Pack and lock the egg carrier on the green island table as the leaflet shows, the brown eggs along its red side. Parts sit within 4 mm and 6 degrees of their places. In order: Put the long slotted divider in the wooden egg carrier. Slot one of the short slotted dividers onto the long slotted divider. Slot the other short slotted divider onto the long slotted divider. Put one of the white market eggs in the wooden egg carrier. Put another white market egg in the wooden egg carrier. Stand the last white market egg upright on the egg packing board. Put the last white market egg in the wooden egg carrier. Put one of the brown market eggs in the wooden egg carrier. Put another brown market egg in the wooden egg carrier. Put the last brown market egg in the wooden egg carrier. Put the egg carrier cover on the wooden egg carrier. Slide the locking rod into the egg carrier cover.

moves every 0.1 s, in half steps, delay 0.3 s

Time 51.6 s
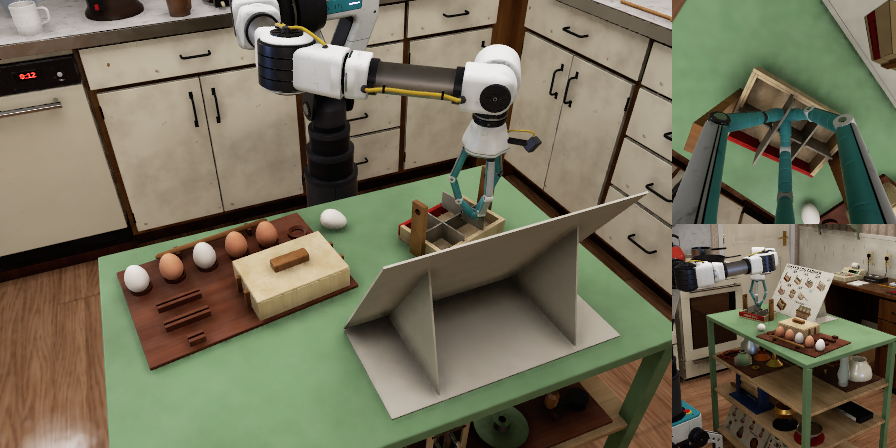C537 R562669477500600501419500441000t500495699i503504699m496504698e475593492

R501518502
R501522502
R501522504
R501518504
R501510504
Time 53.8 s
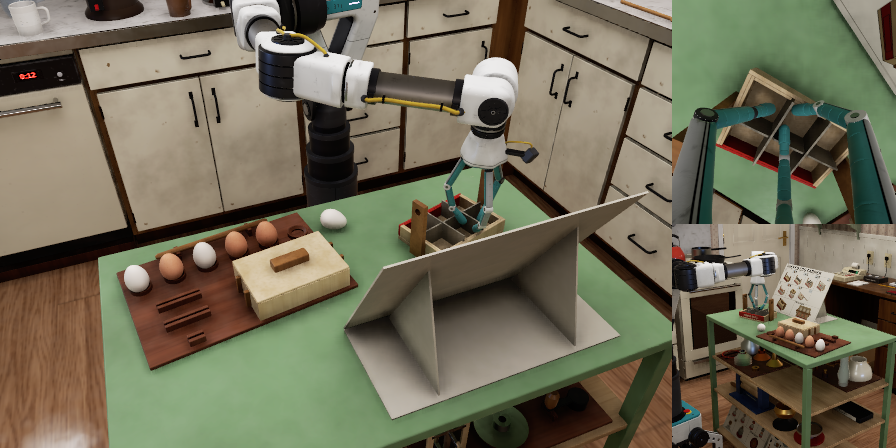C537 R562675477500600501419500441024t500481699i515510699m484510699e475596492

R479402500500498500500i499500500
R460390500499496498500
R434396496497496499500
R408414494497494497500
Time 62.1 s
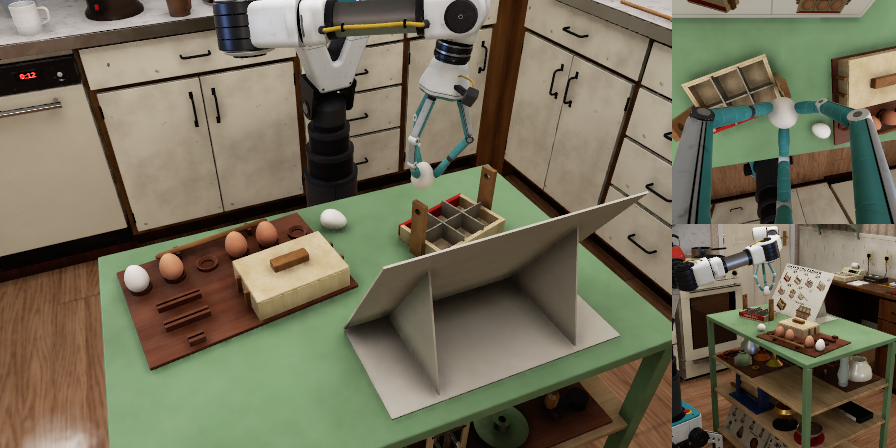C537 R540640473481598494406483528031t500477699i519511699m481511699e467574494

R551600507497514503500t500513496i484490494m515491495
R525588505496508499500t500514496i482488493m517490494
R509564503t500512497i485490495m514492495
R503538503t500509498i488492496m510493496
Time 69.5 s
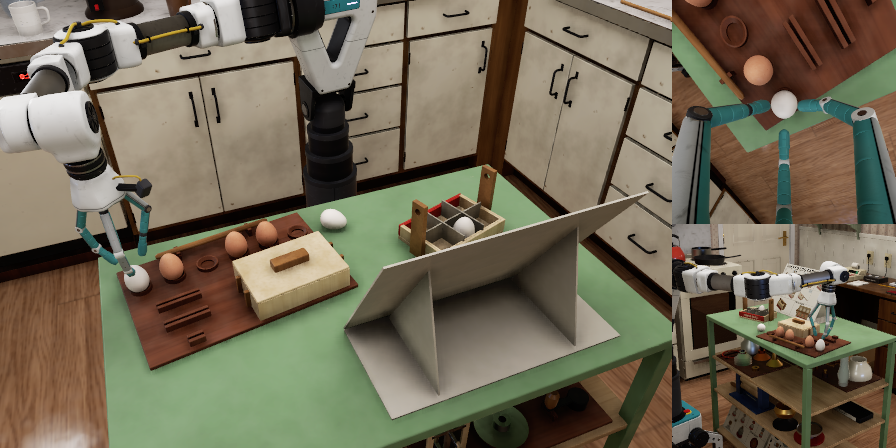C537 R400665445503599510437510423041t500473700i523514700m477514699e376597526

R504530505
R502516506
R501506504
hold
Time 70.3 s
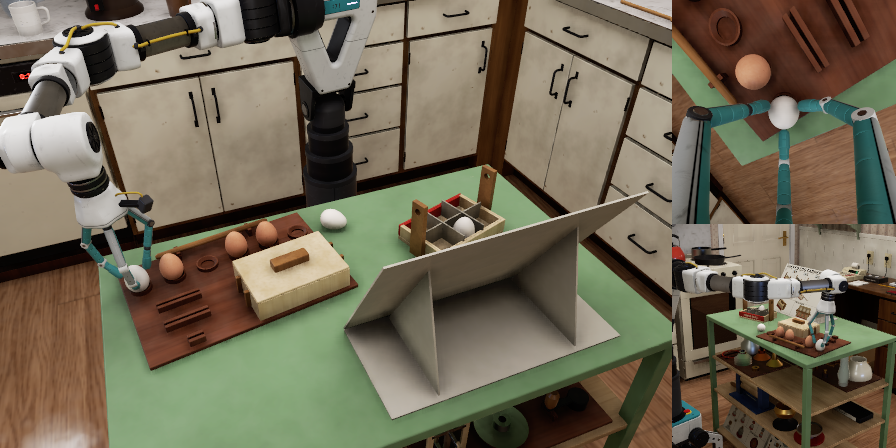C537 R400673446506599509437511423041t500473700i523514700m477514699e374599527

Rt500511500i490494500m510494501
Rt500504498i495496498m503498499
Rt500509495i487492494m510493495
Rt500515494i480488491m518489492
R501490504t500511497i486491495m512493496
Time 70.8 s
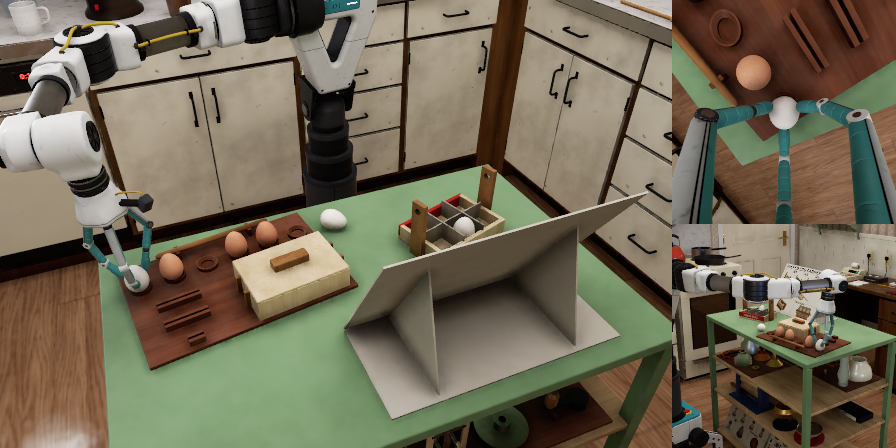C537 R400673446506599509437511423033t500478701i521513701m480512701e374599527

R501478504
R506456504500502500500i488492496m511493496
R514430504500504500500
R536414507501510502500e508480487
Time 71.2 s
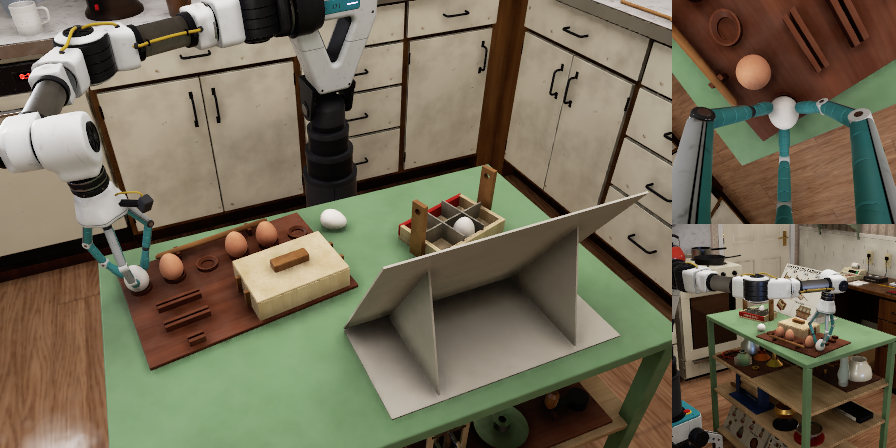C537 R400673446506599509437511423031t500478699i519512699m481512699e374599527

R569414512501518504500e516476478
R599430514501526504500
R619452518504532505500
R628468520504536505500
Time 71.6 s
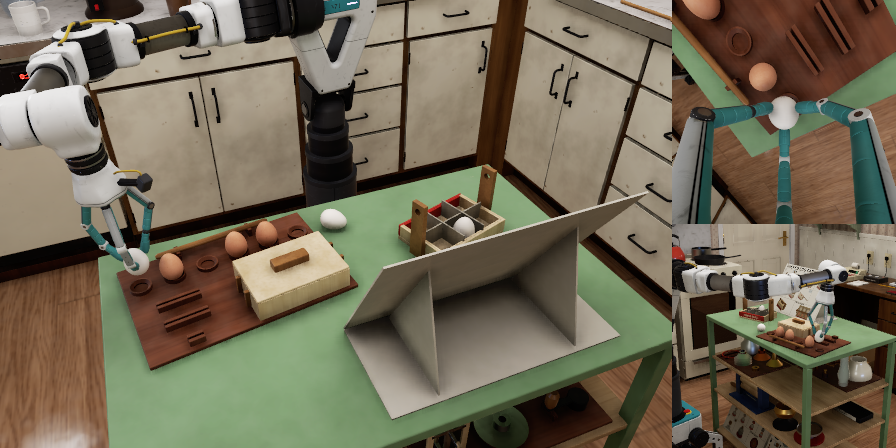C537 R403661447506599509434511426031t500478699i519512699m481512699e375597527

R632476519504536505500
R633478520503536503500
R631478521503536503500m511491496
R631478521501536504500e547478458
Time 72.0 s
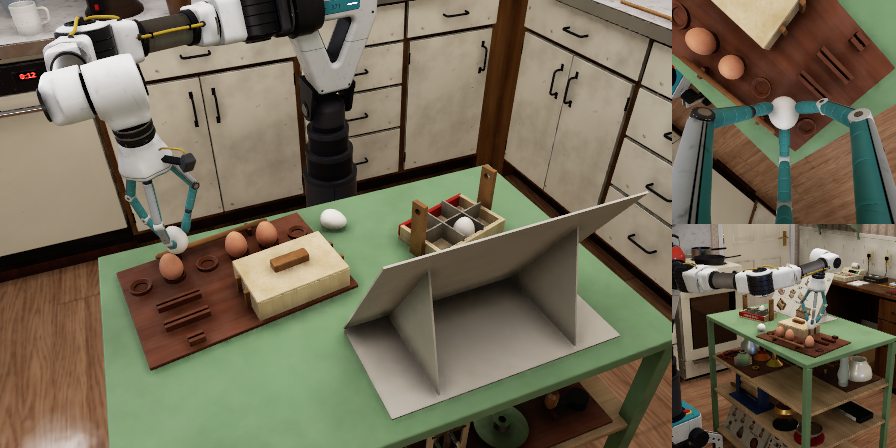C537 R424653449505599509420509441031t500478699i519512699m481512699e379594522

R631478521501536504500
R630476519501538504500
R631478521504538505500
R632478519502538506500
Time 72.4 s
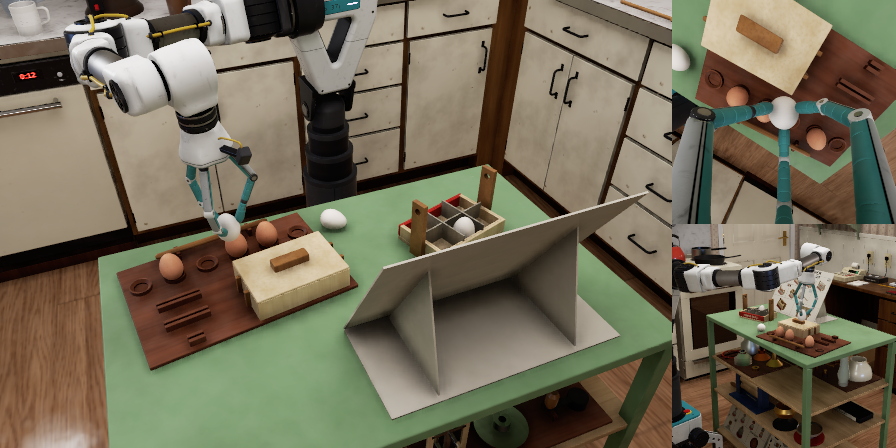C537 R450649453504599510408507462031t500478699i519512699m481511699e389590512

R633478520501536504500
R631478521501536504500e583476457
R631478521501536504500
R630478519501536504500
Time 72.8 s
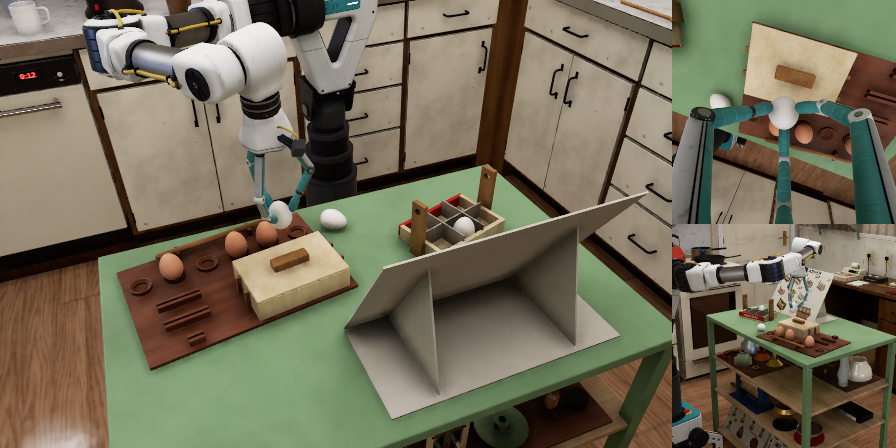C537 R471646455502599510402504482031t500478699i519512699m481511699e399587505

R631478521501536504500
R630478519502536506500
R631478521500536506500
R633478520500536506500e613480480
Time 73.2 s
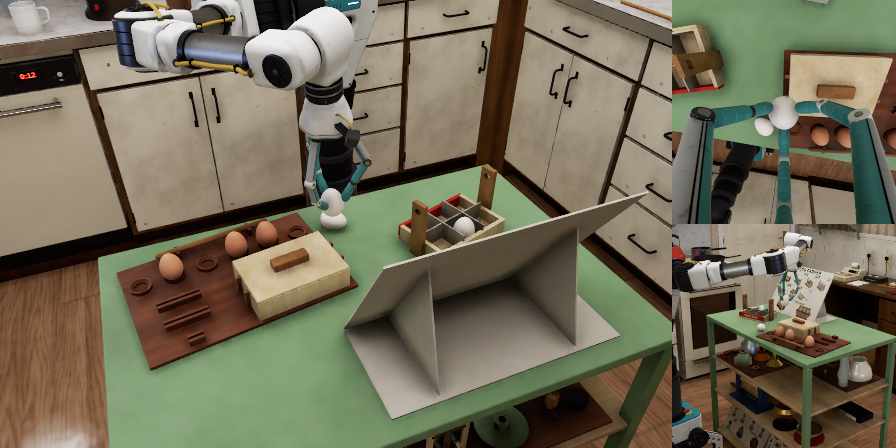C537 R497643459502599511400501507031t500478699i519511699m481511699e420582496

R631478521499536504500e613480487
R630484519499536504500e617486492
R628498520499536504500e616496496
R613528518499532504500e604510498
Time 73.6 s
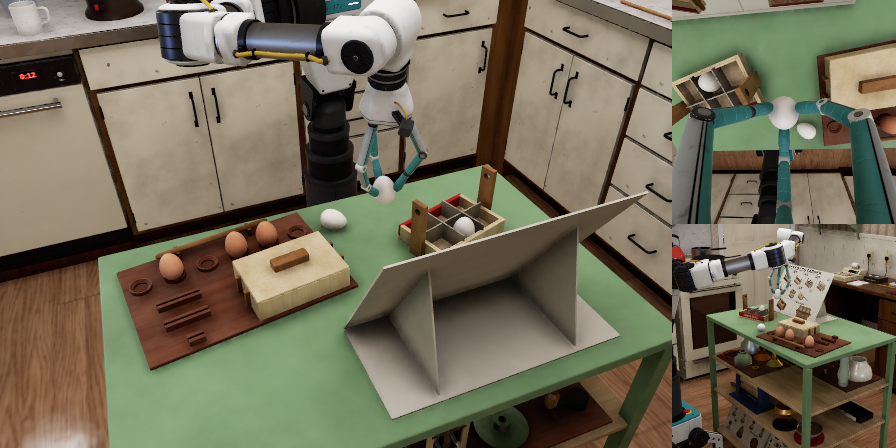C537 R518640462500599512404497527031t500478699i519511699m481511699e435579493

R591566515499526503500
R558592511500518500500
R529604505
R509590503i487492495m512490494
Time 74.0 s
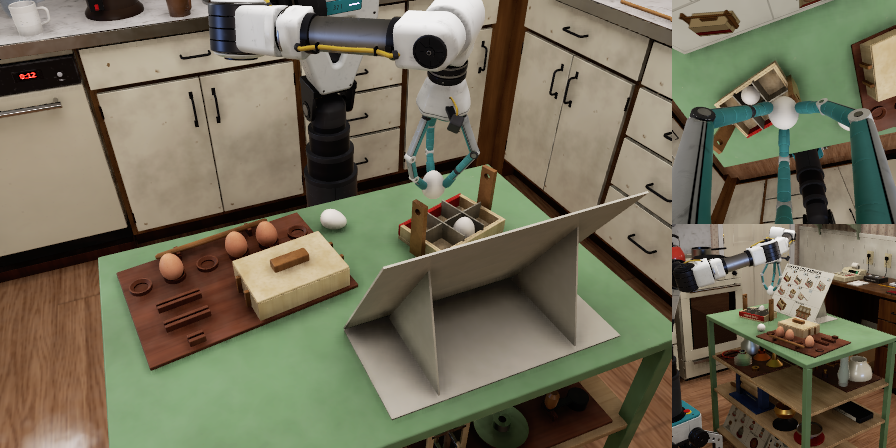C537 R542643465499599512413494548031t500478699i519511699m481511699e460578492

R501564504t500509498i488493496m511491495
R499536504t500510498i487492496m512491495
Ri489493496m512492496
Rt500510497
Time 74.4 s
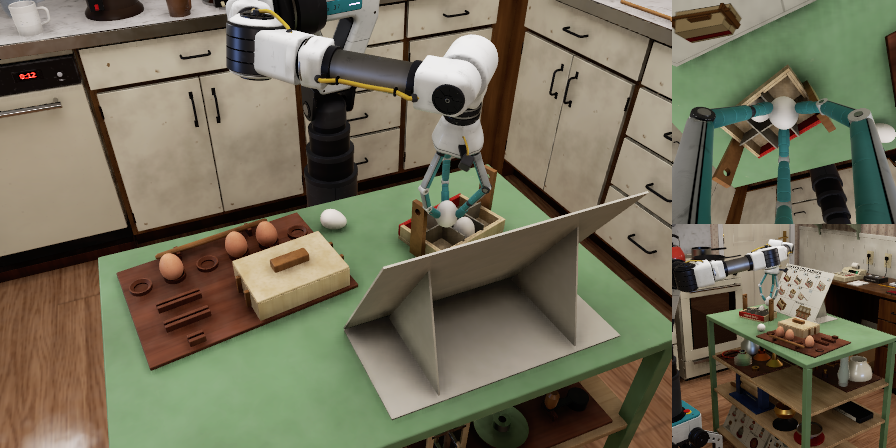C537 R545659466500599512415494552031t500478699i519511699m481511699e462585491

hold
hold
R503504503499500503500
R503512503497500505500
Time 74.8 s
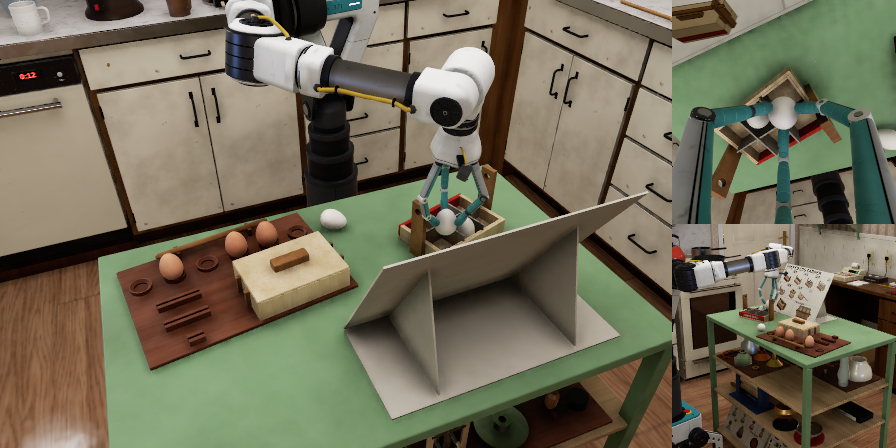C537 R545662466500599512415494552031t500477699i519511699m481510699e462587490

R505526503494500508500
R505536503493498511500
R505538503492498509500
R504532501
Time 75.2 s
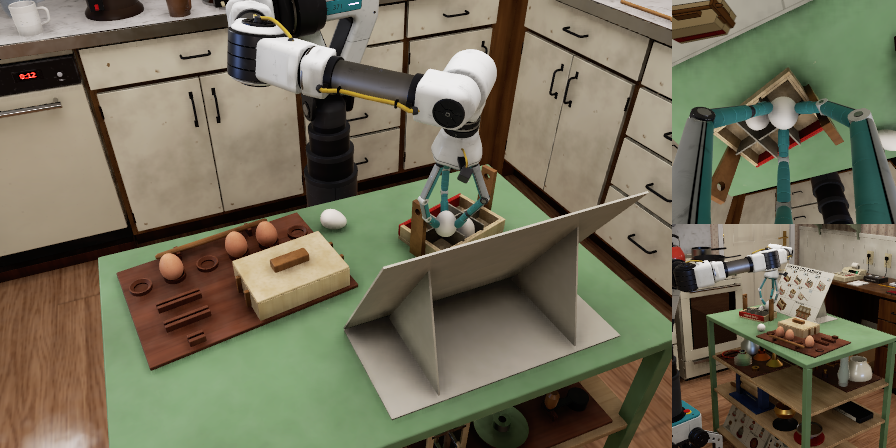C537 R545664466499599511415493552031t500477699i519511699m481510699e463588490

R503524501
R500516500
R500510500
R501502502
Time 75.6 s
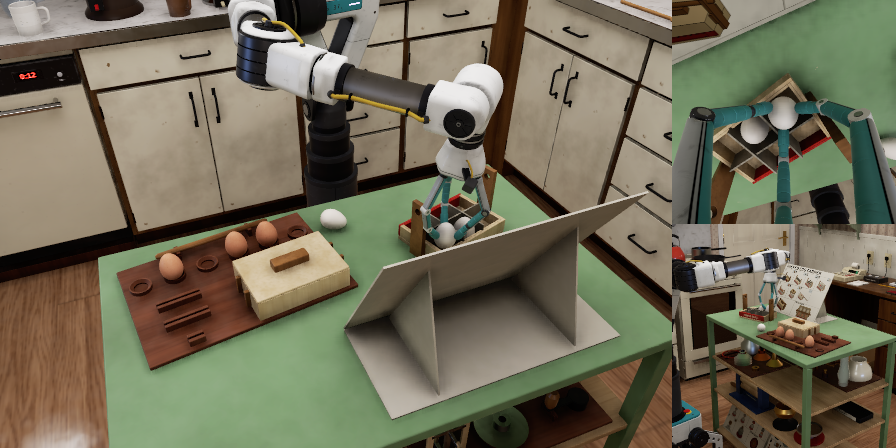C537 R546671465494600507415491551031t500477699i519511699m481510699e466590491

Ri490492497
hold
hold
Rt500505499i494496498m506496498
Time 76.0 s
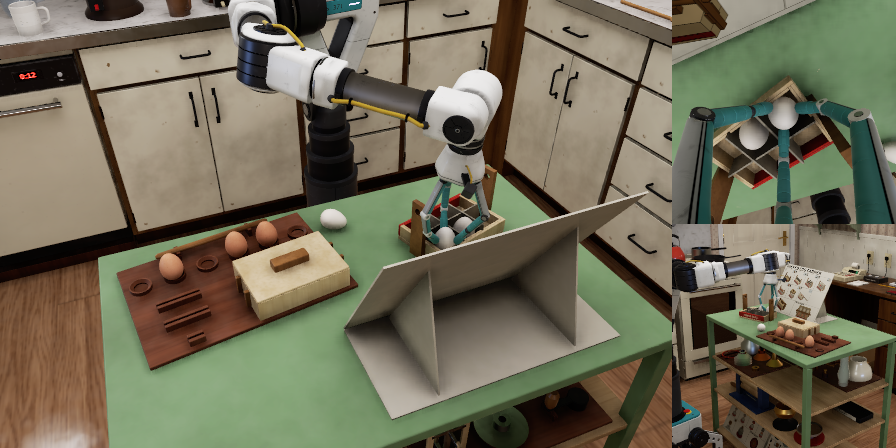C537 R546673465494600507415491551031t500478699i519511699m481511699e466591490

Rt500499500i499500500m500499500
R501498502i500501500m499500500
Rt500499500i501501500m499500500
Rt500498500i502501500m499501500
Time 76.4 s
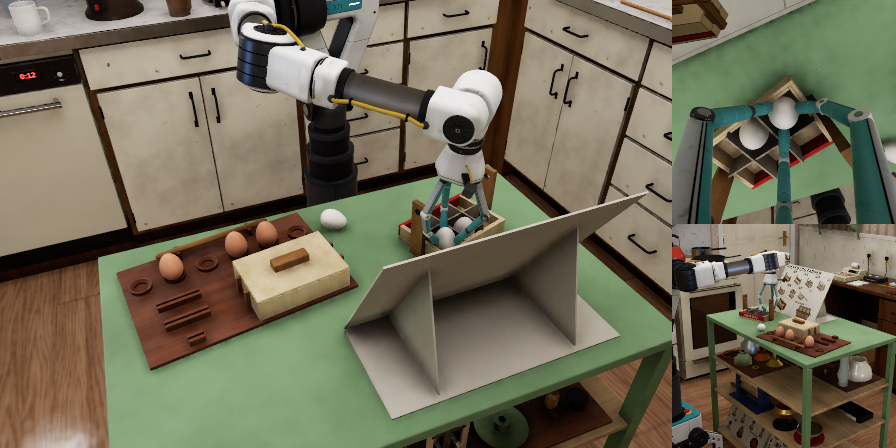C537 R546673465494600507415491551032t500477699i519511699m481511699e466591490

Rm499501500
Rm499501500
Rt500499500i501500500
R501492504i502500500m499500500
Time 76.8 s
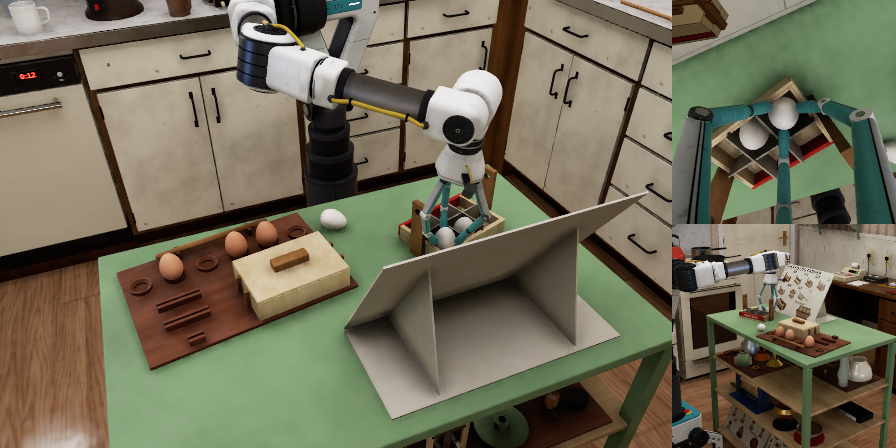C537 R546673465494600507415491551037t500475699i521513699m479512699e466591490

R501480504t500499500m499500500
R501458502m499501500
R501434502
R497408505501502502500
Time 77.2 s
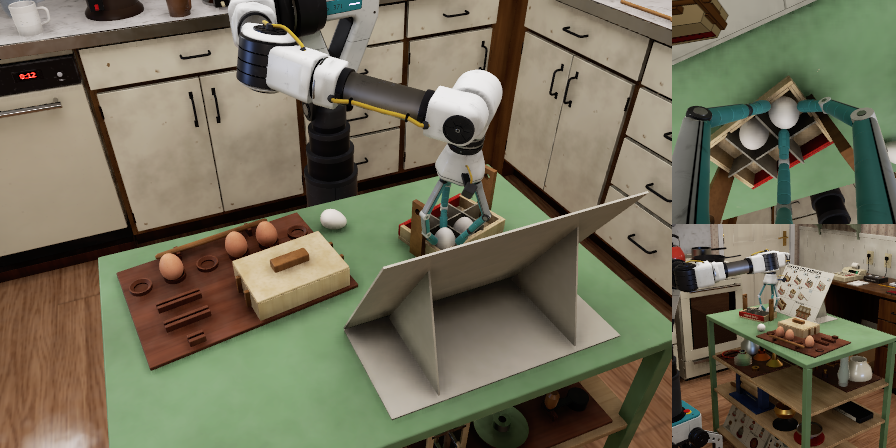C537 R546672465494600507415491551040t500473699i523513700m478513699e466591490

R494388508499504504500
R482384516499508511500e506440513
R464394526498514520500e505436515
R448418535498520526500
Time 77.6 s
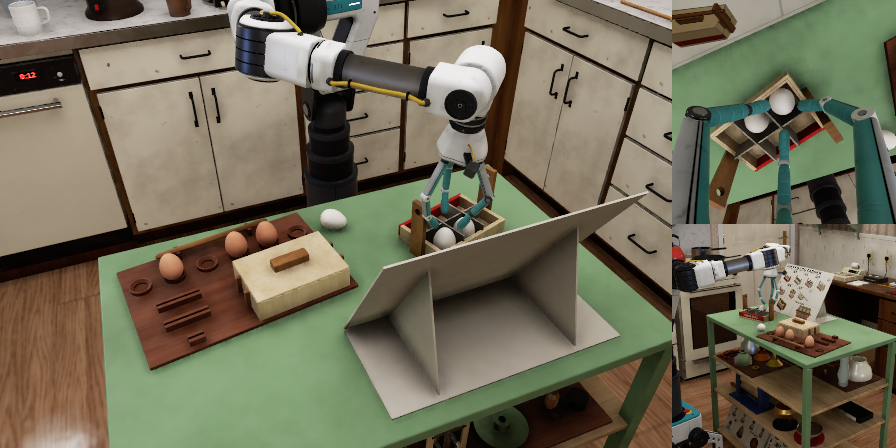C537 R545660465494600508415491552041t500473699i523513700m477514699e466586491

R438448541496524533500
R434474544494526533500
R432492545493528536500e495466510
R431500545492528534500e497454516
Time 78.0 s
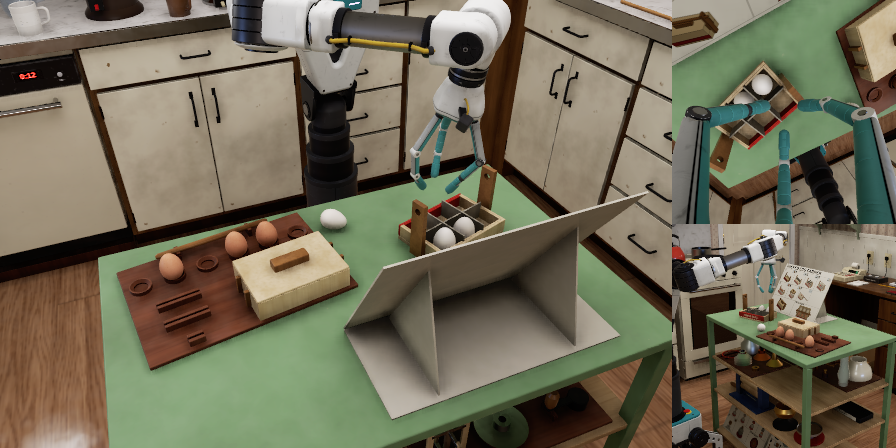C537 R538643469483598507422482560041t500473699i523513700m477514699e466575493

R431502547490526535500e504452518
R431506547490526535500e500468513
R432510545488524535500e502486506
R431526545488524535500e502502499
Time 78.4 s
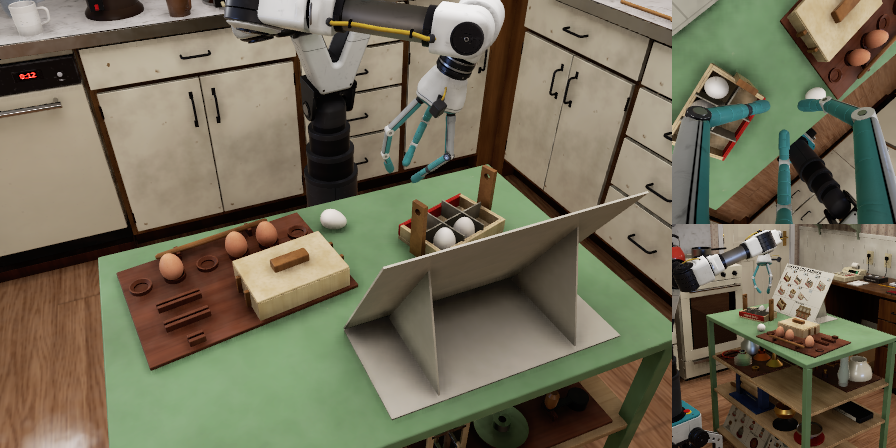C537 R524641477464593507438471573041t500473699i523513700m477514699e464568496

R432544543486524534500e505510496
R439568540487520531500
R448590535488516527500
R462602527492512520500
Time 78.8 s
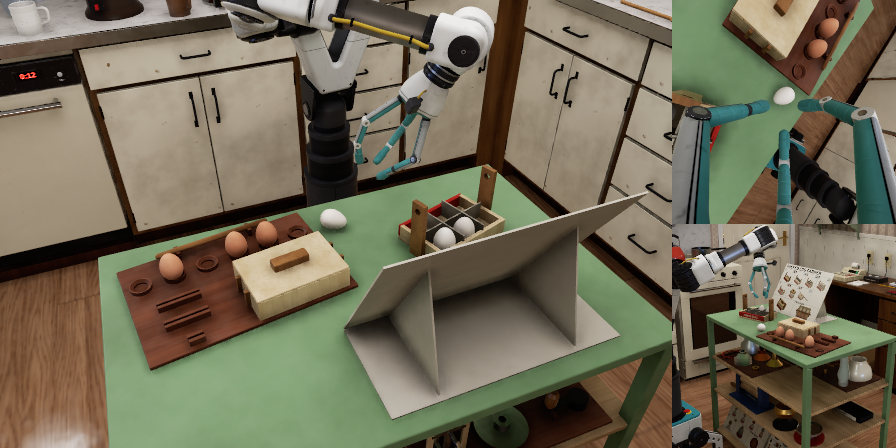C537 R510644485446584507457465583041t500473699i523513700m477514699e464563497

R478602516494508513500
R489584510
R496560508
R499534504
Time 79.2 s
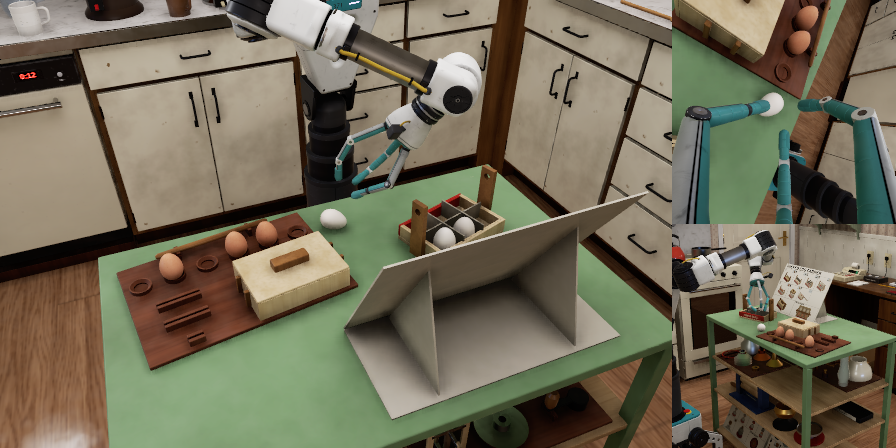C537 R501659490434575507471466589041t500473699i523513700m477514699e466569495

hold
hold
hold
hold
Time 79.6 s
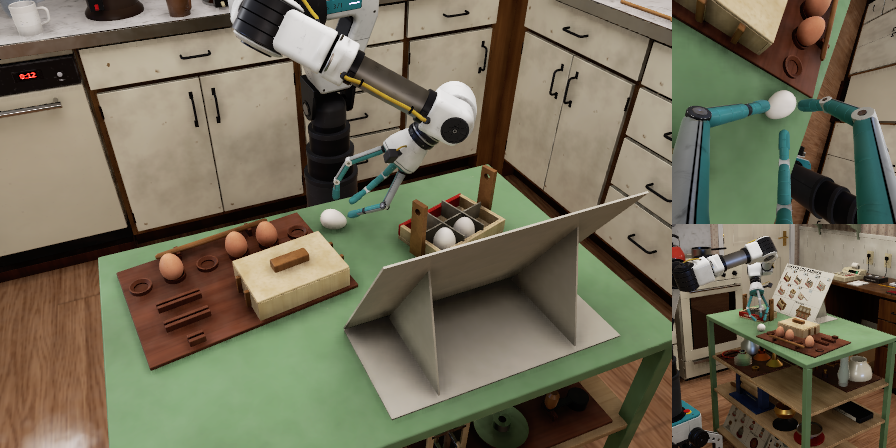C537 R500670491433574507472466590041t500473699i523513700m477514699e468576494

R497504503t500494500i505503500m495503500
R492510502
R485520505500498500500t500496500
R478524505
R475526506
R474526504
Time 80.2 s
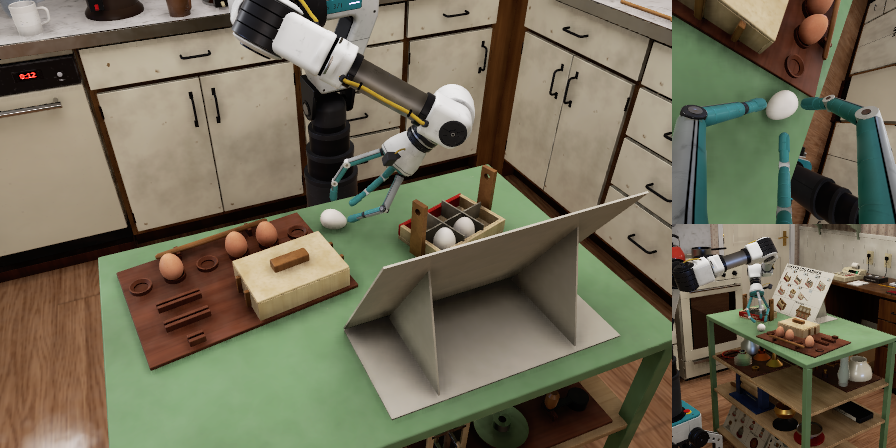C537 R499672491433574507472466590052t500467699i528516700m472516699e468577493

R478522505
R484518503
hold
hold
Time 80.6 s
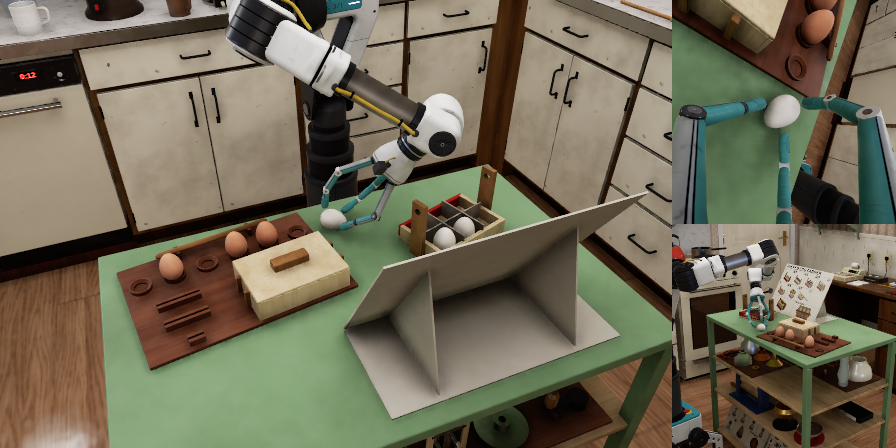C537 R494677491433574507471466590053t500467699i528516700m472517699e465578492

hold
R501498504
hold
Rt500503500i497499500m502499500
Rt500508500i492496500m506496500
Rt500512500i489494500m510494500
Rt500512500i499499500m510494500
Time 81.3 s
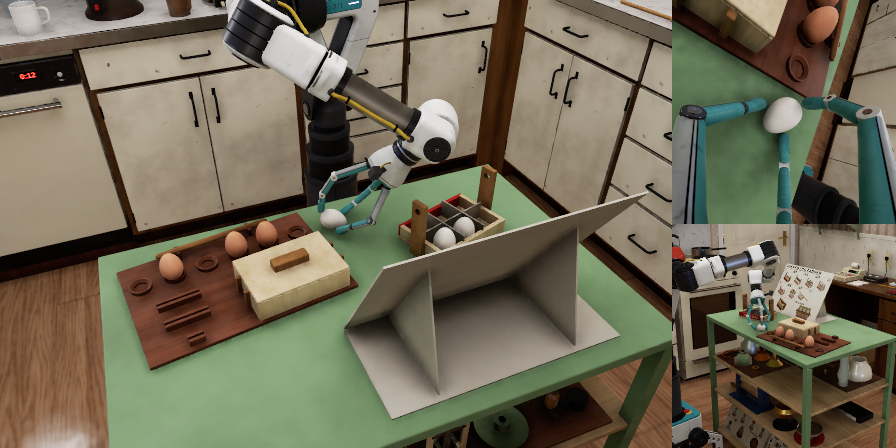C537 R493679491433574507471466590053t500467699i528516700m472517699e464580492

Rt500501500i497498499m501500500
Rt500505497i489493496m507495497
Rt500510496i482489494m513490495
Ri483491495
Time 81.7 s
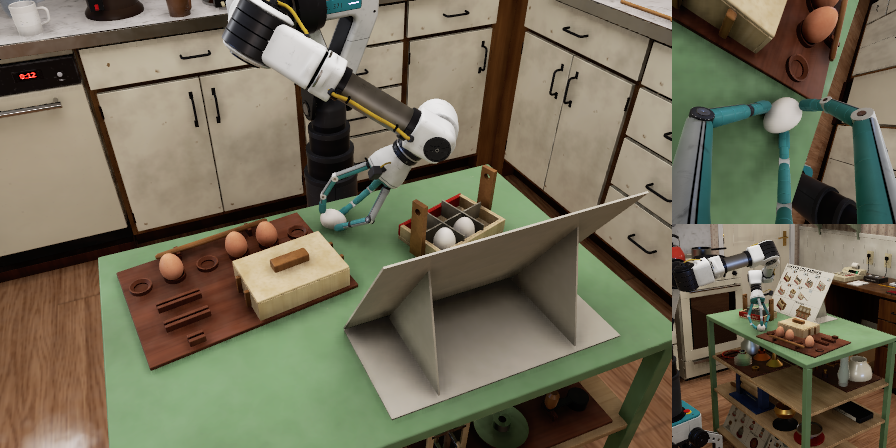C537 R493679491433574506471466590040t500476700i525515701m478514700e464580492

R501496502i485492496
R501488502
R501474502e497484503
R496450501498500494500e477466505
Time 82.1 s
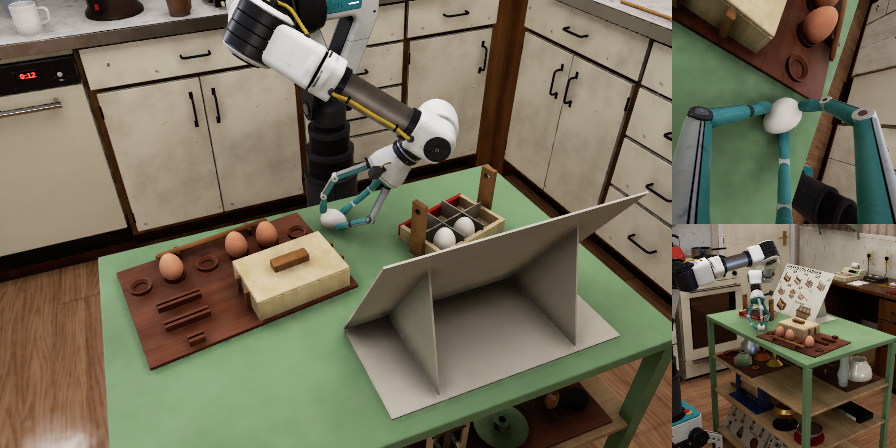C537 R493679491433574507471466590038t500476699i523514699m478513699e464580492

R492432501498500488500e456452508
R483438499497500478500m515492495e420456507
R474458498498500467500e391470508
R467478496498502461500e371484510
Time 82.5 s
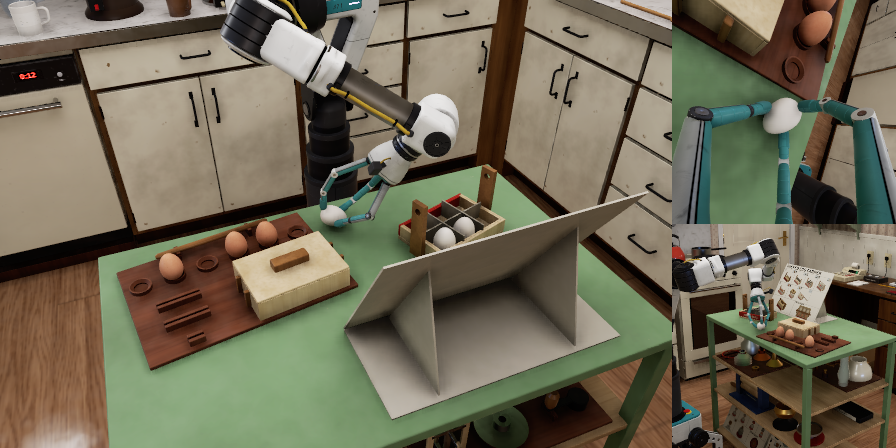C537 R492673491435575506471467590038t500476699i522513699m477513699e460574493

R467486494497502457500t500512497i484491496m516491495
R467492494495500458500t500514496i482490495m518490494
R467494494495500458500t500515496i480489494m520488493
R467494496495500458500t500510498i486493496m514491496
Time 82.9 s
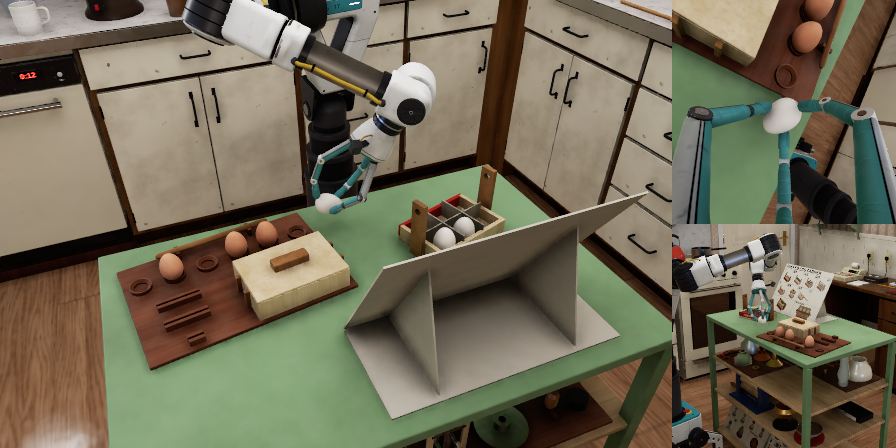C537 R489667490449586505466474590038t500476699i522513699m478513699e445570494

R467494496497500457500
R467494496497500457500
R467496496495500458500t500511497m515491495
R467496496495500458500t500510497
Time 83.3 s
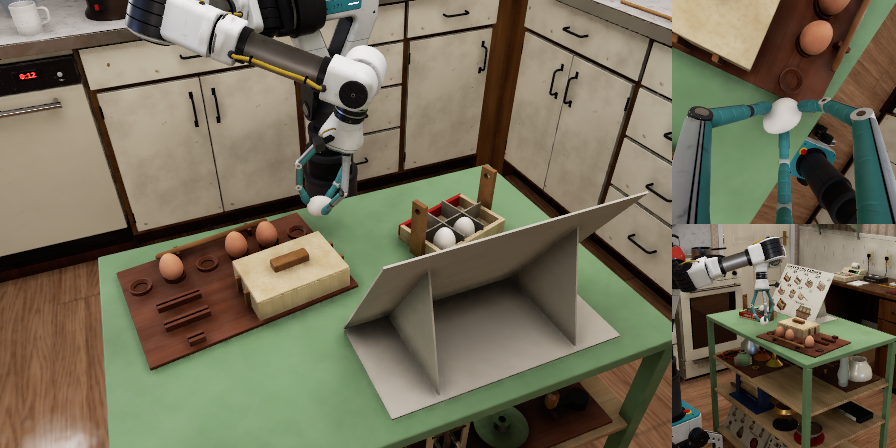C537 R485668489473596503460487591037t500476699i522513700m478513699e420571499

R467498496495500458500
R465498495497500457500
R465498495497500457500
R467498496495500458500
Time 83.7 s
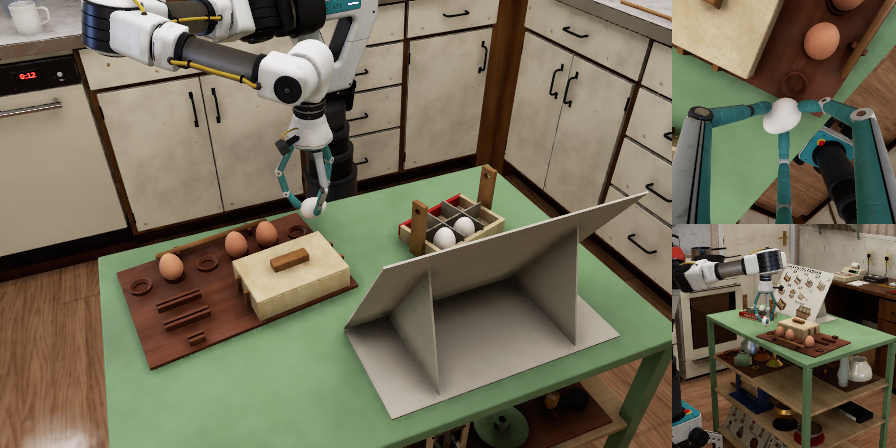C537 R481667487500600500458500591038t500476699i522513700m478513699e396580509

R469502495495500458500
R469508495495502459500
R472514497497502463500
R480520498498500473500
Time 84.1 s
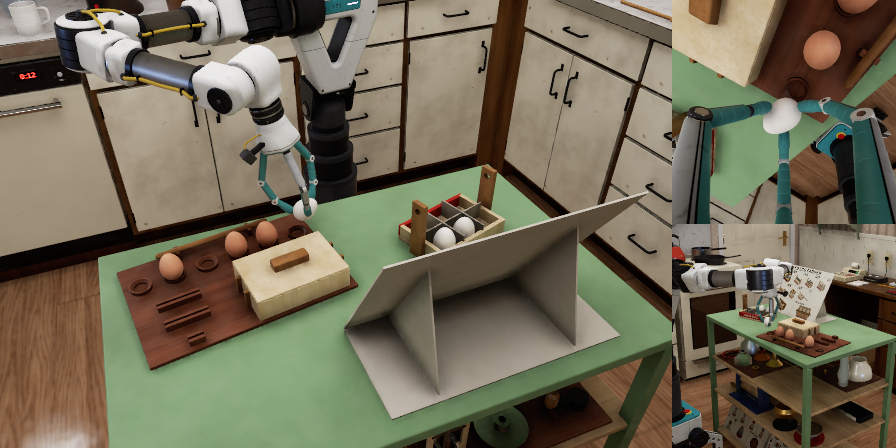C537 R476667486526596498460513591038t500476699i522513700m478513699e376593525

R492522501
R498516501
hold
hold
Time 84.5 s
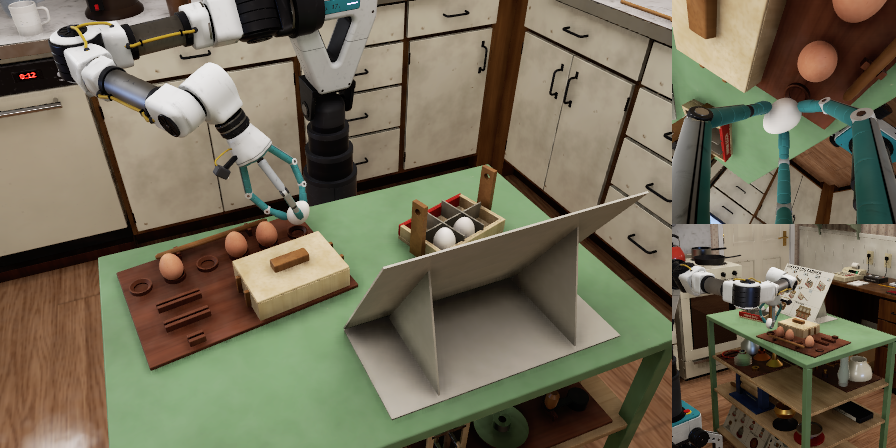C537 R472669484548588496465524591038t500476699i522514700m478513699e366603540

R501498504
hold
hold
R503504501501500502500
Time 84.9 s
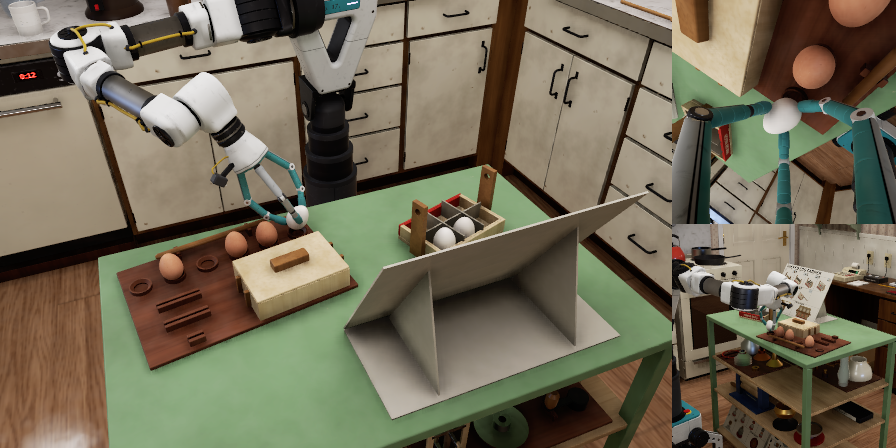C537 R472672484549587496465524590038t500476699i522514700m478513699e365604541

R502512499501500504500
R502518499
R501516502
R501510504499500503500
hold
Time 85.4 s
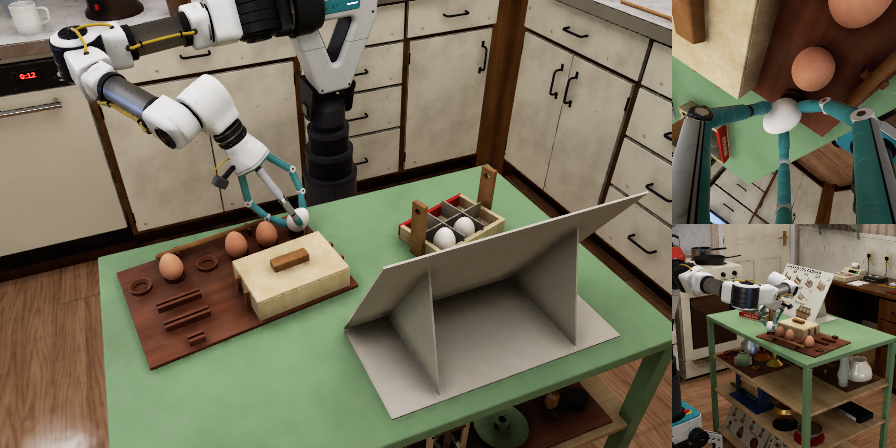C537 R472674484548588496465523591038t500476699i522514700m478513699e366603540

hold
R501498502500500500500
hold
hold
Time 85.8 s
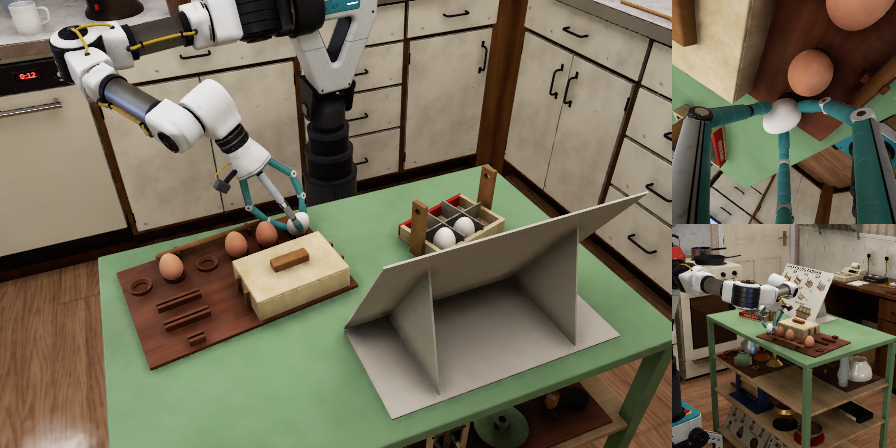C537 R472675484547588496464523590038t500476699i522514700m478513699e366603540

Rt500507498i490495497m512493496
Rt500502499i497498499m504498499
Rt500499500i501500500m499500500
Rt500499500i501501500m499501500
Rt500498500i501501500m499501500
Rt500498500i502501500m498501500
Rt500498500i502501500m498501500
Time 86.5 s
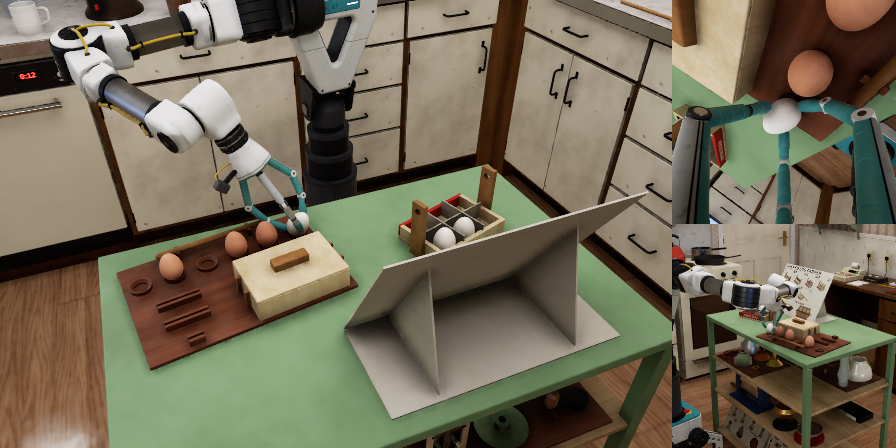C537 R472675484547588496464523591041t500474699i523514700m476514699e366603540

Rt500498500i502501500
R501496504i501500500
R497486503t500498501
R490474503
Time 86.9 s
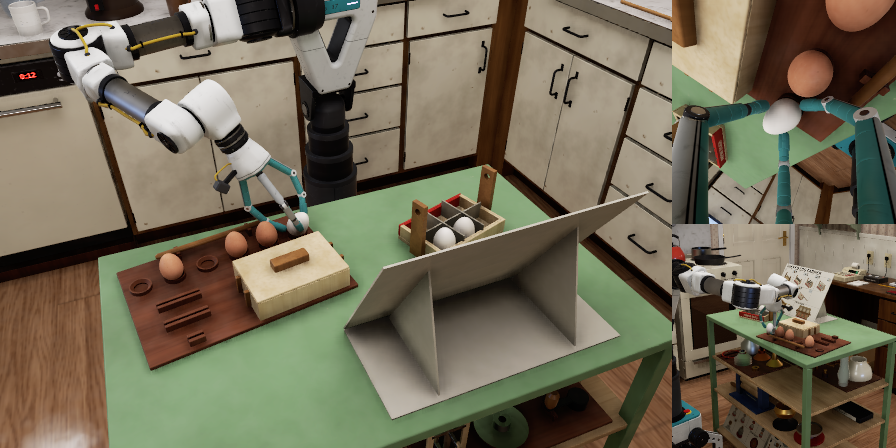C537 R472676484547588496464523591046t500471699i526516700m474515699e366603540

R483458506497496505500
R483448506497492511500
R495456504494486521500
R511472503493480530500
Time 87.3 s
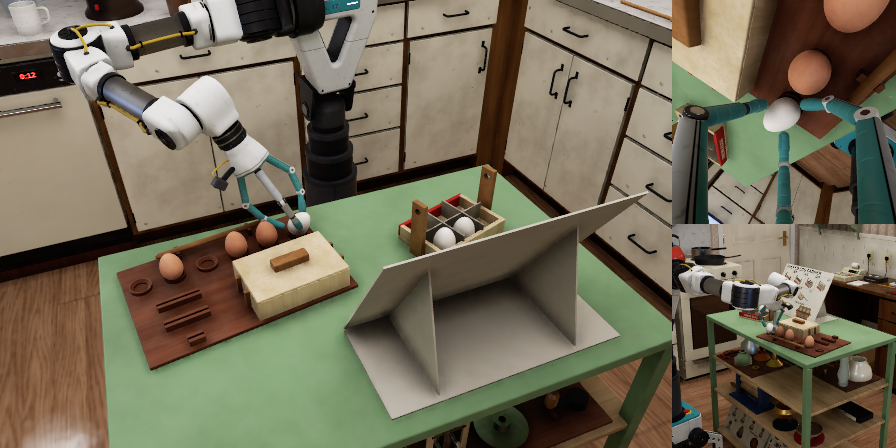C537 R471673484547588496464523590048t500469700i526515700m474515699e366603540

R521486502493476536500
R525490500493472538500
R525490500493472538500
R526490502495472537500
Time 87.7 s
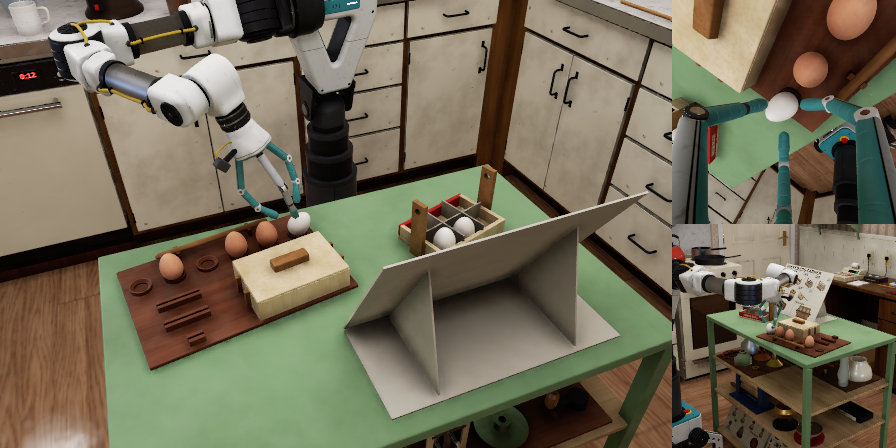C537 R469667484535593497453521586048t500469700i526515700m474515699e368601537

R526492502497472537500
R524494503500472538500e579448431
R524496503500472538500e585450433
R524496503501472537500
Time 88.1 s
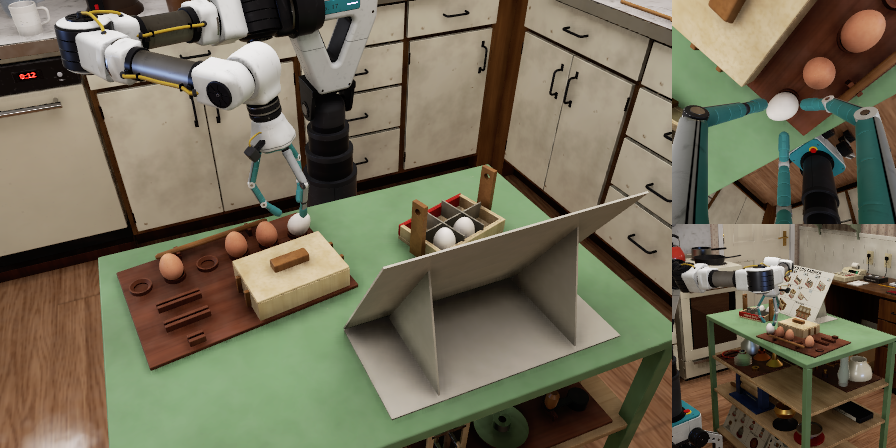C537 R472666484513599497435511575048t500469700i526515700m474515699e379592522

R526498502503472537500
R526500502505472536500e601462447
R525500500507472535500
R523500501508472537500
